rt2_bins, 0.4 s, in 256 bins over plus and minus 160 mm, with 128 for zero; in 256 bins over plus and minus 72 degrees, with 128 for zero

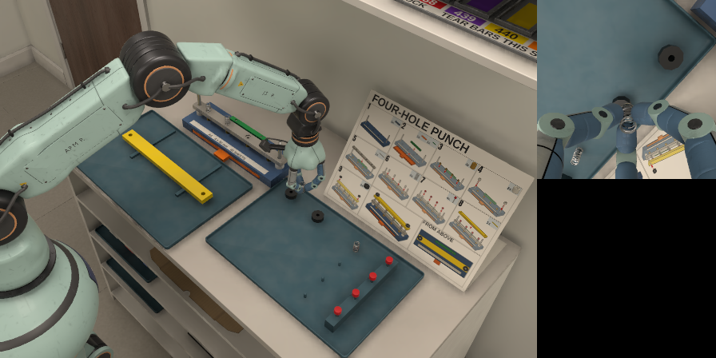R 590 -213 113, 0 -1 -100, 100 9 0, 8, tips 0 -12 146, 11 7 146, -10 6 146. Base. Camera -131 -816 1125, 49 48 -73, 70 -71 0

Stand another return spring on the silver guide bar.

0 148 194 147 128 127 131 255 128 128 128 128 128 128 128 128 128 128 128 128
